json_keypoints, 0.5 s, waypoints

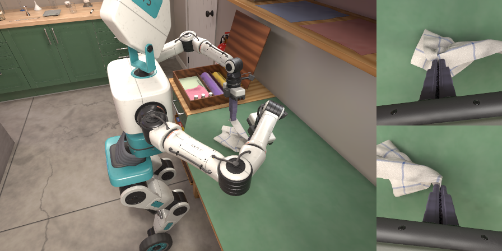R 442 -259 90, 1 29 -96, -3 -96 -29, 2. L 459 -75 105, 0 -21 -98, -1 -98 21, 2. Base. Camera -36 -818 812, 25 71 -66, 94 -34 -1
{"right": {"points": [440.8, -293.6, 205.2, 441.9, -248.2, 93.6, 441.3, -269.1, 87.2]}, "left": {"points": [458.8, -49.8, 222.3, 458.6, -85.5, 107.1, 458.8, -63.6, 102.5]}, "base": [0.0, 0.0, 0.000]}

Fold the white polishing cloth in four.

{"right": {"points": [409.1, -250.3, 271.3, 408.8, -212.4, 156.9, 410.3, -232.4, 152.2]}, "left": {"points": [432.5, -4.5, 276.5, 431.8, -41.6, 161.9, 432.3, -22.1, 157.3]}, "base": [0.0, -0.1, 0.000]}
